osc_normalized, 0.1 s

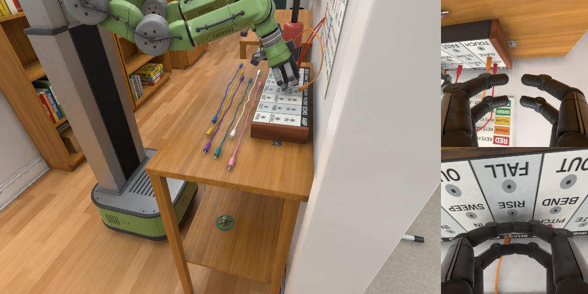R 684 -1 823, 49 -2 -87, 4 100 0, 0, tips 18 -6 129, 18 4 129, -18 5 129, -18 -5 129. L 605 253 887, 75 -13 -64, 17 99 -1, 16, tips 18 16 131, 18 -16 131, -18 -16 130, -18 16 131. Base. Camera 689 -800 1183, -25 75 -61, 96 28 -4

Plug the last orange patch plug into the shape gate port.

[0.004, -0.003, 0.012, 0.018, 0.115, -0.106, 0.64, 0.000, -0.048, 0.015, 0.000, 0.064, 0.021, 0.000, 0.063, 0.019, 0.000, -0.061, 0.019, 0.000, 0.000, 0.000, 0.000, 0.000, 0.000, 0.74, 0.000, 0.000, 0.000, 0.000, 0.000, 0.000, 0.000, 0.000, 0.000, 0.000, 0.000, 0.000, 0.000, 0.000, 0.000]
